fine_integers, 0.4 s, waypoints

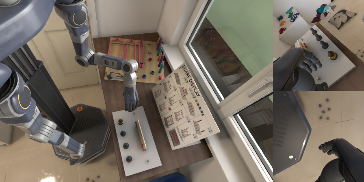R 66 -224 464, -81 12 -58, 50 -38 -78, 96, tips 15 -12 123, 21 106 124, 4 106 125, -13 107 122, -28 104 102. L 377 61 845, -1 1 -100, -37 93 1, 38, tips 15 -21 124, 21 -73 125, 4 -73 125, -12 -74 122, -27 -76 109. Base. Camera 425 -333 1656, -1 53 -85, 97 22 12
6593,-22413,46402,-20039,-12514,9319,9600,1496,-1206,12306,2111,10566,12424,395,10633,12532,-1254,10670,12162,-2815,10437,10222,37739,6072,84548,5914,-30752,-141,3775,1515,-2057,12425,2112,-7337,12546,394,-7327,12517,-1232,-7357,12178,-2749,-7585,10934,0,0,0

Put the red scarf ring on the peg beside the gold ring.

6610,-22430,46399,-20044,-12512,9328,9600,1492,-1200,12307,2112,10562,12425,393,10631,12533,-1256,10666,12164,-2816,10434,10224,39964,20020,84256,12414,-28755,-165,3769,1527,-2060,12427,2109,-7341,12544,396,-7332,12514,-1229,-7322,12173,-2760,-7516,10934,-5,-3,-2
